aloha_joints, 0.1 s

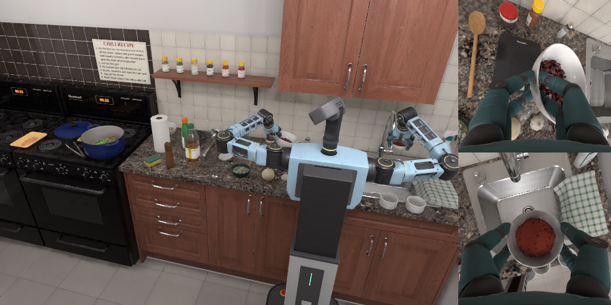R joints 96 80 -70 116 -97 97 -41, 474 -369 278, 40 -11 -91, -25 -97 0, 70, tips 19 -41 130, 19 45 131, -19 44 131, -19 -42 131. L joints 82 78 -74 114 -96 63 -41, 542 290 199, 54 -24 -81, 9 -94 34, 0, tips 18 8 130, 19 -5 129, -19 -8 129, -19 6 130. Torso joints 766. Base. Camera -1286 80 1161, 83 23 -51, 26 -97 0
[1.439, 1.356, -1.289, 1.991, -1.679, 1.098, -0.723, 0.00, 0.018, 0.008, 0.130, 0.019, -0.005, 0.129, -0.019, -0.008, 0.129, -0.019, 0.006, 0.130, 1.682, 1.389, -1.216, 2.026, -1.690, 1.699, -0.721, 0.62, 0.019, -0.041, 0.130, 0.019, 0.045, 0.131, -0.019, 0.044, 0.131, -0.019, -0.042, 0.131, 0.766, 0.000, 0.000, 0.000]

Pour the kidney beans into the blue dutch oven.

[1.439, 1.368, -1.286, 2.003, -1.671, 1.092, -0.722, 0.00, 0.018, -0.017, 0.115, 0.019, 0.028, 0.104, -0.019, 0.026, 0.105, -0.019, -0.029, 0.103, 1.684, 1.397, -1.213, 2.034, -1.686, 1.699, -0.720, 0.49, 0.019, -0.013, 0.126, 0.021, 0.000, 0.120, -0.017, -0.001, 0.119, -0.017, 0.002, 0.119, 0.766, -0.022, -0.003, 0.003]
